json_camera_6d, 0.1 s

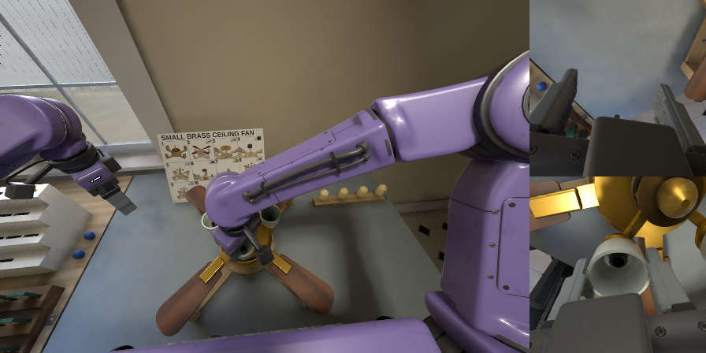R -56 175 447, 0 67 74, 63 -58 52, 57. L -359 54 437, 0 66 75, 78 47 -42, 81. Base. Camera 672, 0 -67 -75
{"right": {"position": [-0.056, 0.175, 0.447], "rotation": [-0.777, -0.466, 0.424, 0.630, -0.577, 0.520], "gripper": 0.057}, "left": {"position": [-0.359, 0.054, 0.437], "rotation": [0.631, -0.580, 0.515, 0.776, 0.472, -0.420], "gripper": 0.081}, "base": [0.000, 0.000, 0.000]}

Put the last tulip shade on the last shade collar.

{"right": {"position": [-0.057, 0.175, 0.447], "rotation": [-0.777, -0.467, 0.423, 0.630, -0.579, 0.518], "gripper": 0.081}, "left": {"position": [-0.359, 0.053, 0.437], "rotation": [0.631, -0.580, 0.515, 0.776, 0.472, -0.420], "gripper": 0.081}, "base": [0.000, 0.000, 0.000]}
